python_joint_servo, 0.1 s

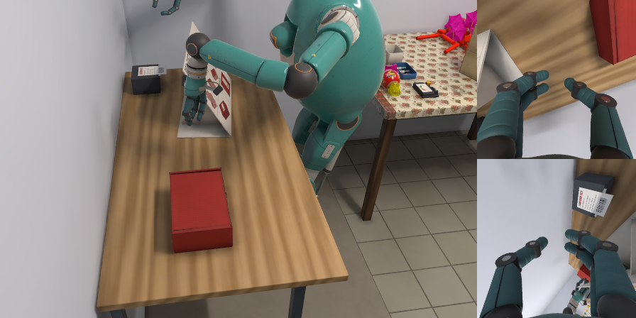R joints 77 84 -51 106 89 -47 -142, 593 -239 309, 66 43 -62, -70 5 -71, 26, tips 0 -22 146, 12 21 146, -12 20 146. L joints 68 74 -43 97 82 -94 -83, 512 349 170, 14 2 -99, 49 87 8, 24, tips 0 21 145, 12 -20 147, -12 -20 147. Torso joints 468. Base. Camera 534 1500 915, -11 -78 -62, -99 14 0
right.servo_j([1.346, 1.460, -0.888, 1.857, 1.546, -0.812, -2.485])
right.gripper.move(0.026)
right.move_thumb(0.000, -0.022, 0.146)
right.move_index(0.012, 0.021, 0.146)
right.move_middle(-0.012, 0.020, 0.146)
left.servo_j([1.178, 1.283, -0.748, 1.699, 1.431, -1.633, -1.445])
left.gripper.move(0.024)
left.move_thumb(0.000, 0.021, 0.145)
left.move_index(0.012, -0.020, 0.147)
left.move_middle(-0.012, -0.020, 0.147)
torso.move(0.468)
base.move(0.000, 0.000, 0.000)

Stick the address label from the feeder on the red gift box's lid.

right.servo_j([1.230, 1.471, -0.897, 1.871, 1.556, -0.703, -2.578])
right.move_middle(-0.012, 0.021, 0.147)
left.move_thumb(0.000, 0.022, 0.145)
left.move_index(0.012, -0.020, 0.146)
left.move_middle(-0.012, -0.021, 0.147)
